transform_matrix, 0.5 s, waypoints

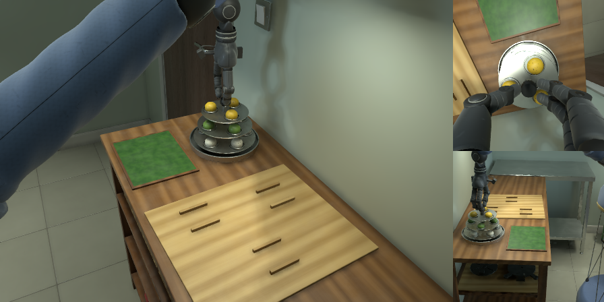R 954 -21 181, 1 0 -100, 61 79 0, 29, tips 0 -25 176, 15 25 178, -15 27 177. Base. Camera 160 -738 710, 62 54 -57, 68 -74 3
matrix: -0.793 0.609 0.009 0.954 0.609 0.793 -0.005 -0.021 -0.010 0.002 -1.000 0.181; gripper: 0.029; thumb: 0.000 -0.025 0.176; index: 0.015 0.025 0.178; middle: -0.015 0.027 0.177
base: 0.000 0.000 0.000

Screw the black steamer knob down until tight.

matrix: -0.941 -0.338 0.006 0.958 -0.338 0.941 -0.001 -0.022 -0.005 -0.003 -1.000 0.184; gripper: 0.033; thumb: 0.000 -0.029 0.176; index: 0.015 0.026 0.178
